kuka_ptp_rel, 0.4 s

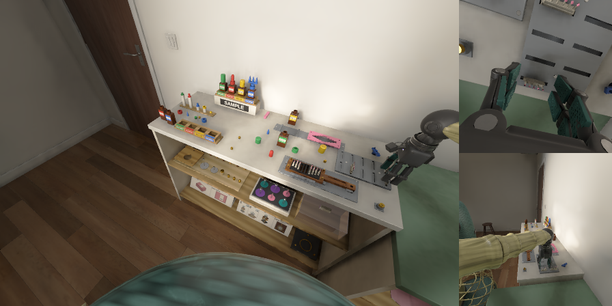R joints 135 73 36 107 -82 -77 -43, 648 -531 56, 1 0 -100, 94 -34 1, 58. Torso joints 592. Base. Head 10 45. Camera 130 12 592, 69 12 -71, 17 -99 0

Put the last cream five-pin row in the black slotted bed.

PTP_REL {A1 -2.14, A2 0.03, A3 0.49, A4 -0.09, A5 -0.88, A6 1.41, A7 0.21}
